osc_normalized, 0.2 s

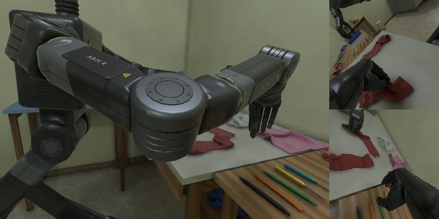R 570 -180 942, 0 0 -100, 53 85 0, 37, tips 15 21 124, 21 73 125, 4 73 125, -12 73 122, -28 75 109. L 450 247 843, 0 -5 -100, -2 100 -5, 0, tips 13 -43 125, 23 -49 125, 4 -53 127, -13 -47 122, -28 -49 110. Base. Camera 235 -663 1139, 13 96 -26, 99 -12 4

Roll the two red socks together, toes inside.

[0.000, 0.000, 0.000, 0.000, 0.000, 0.000, 0.23, 0.000, 0.000, 0.000, 0.000, 0.000, 0.000, 0.000, 0.000, 0.000, 0.000, 0.000, 0.000, 0.000, 0.000, 0.000, 0.000, 0.025, 0.046, -0.062, -0.008, -0.014, 1.00, 0.000, 0.000, 0.000, 0.000, 0.000, 0.000, 0.000, 0.000, 0.000, 0.000, 0.000, 0.000, 0.000, 0.000, 0.000, 0.000, 0.000, 0.000]
